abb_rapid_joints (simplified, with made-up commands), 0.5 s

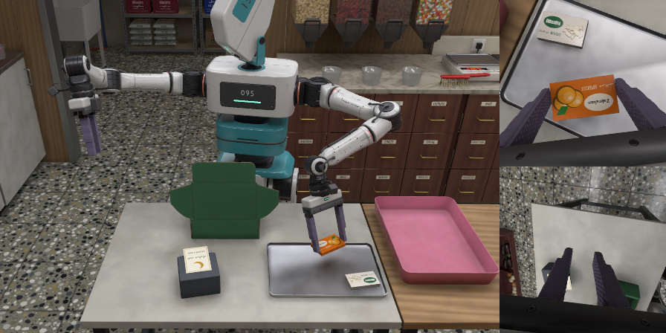R joints 105 58 -75 71 95 -102 -83, 545 -406 365, 24 18 -95, -96 -13 -27, 32. L joints 94 55 -114 109 61 -74 -77, 499 338 78, 29 26 -92, 67 -75 0, 99. Torso joints 392. Base. Camera 1755 297 1072, -85 -15 -50, -18 98 1
T_ROB_R: MoveAbsJ [104.8,58.3,-74.8,71.3,95.3,-102.4,-82.7], v10, fine, tool0;
T_ROB_R: g_MoveTo 32.4;
T_ROB_L: MoveAbsJ [94.0,55.4,-114.0,108.9,61.4,-73.6,-76.7], v10, fine, tool0;
T_ROB_L: g_MoveTo 99.1;
Set_torso [392.1];
Set_base [0.0,0.0,0.0];

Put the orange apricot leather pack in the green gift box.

T_ROB_R: MoveAbsJ [104.8,58.3,-74.8,71.4,95.3,-102.5,-82.6], v10, fine, tool0;
T_ROB_L: MoveAbsJ [95.3,55.5,-112.7,113.9,64.9,-76.7,-77.3], v80, fine, tool0;
T_ROB_L: g_MoveTo 97.6;
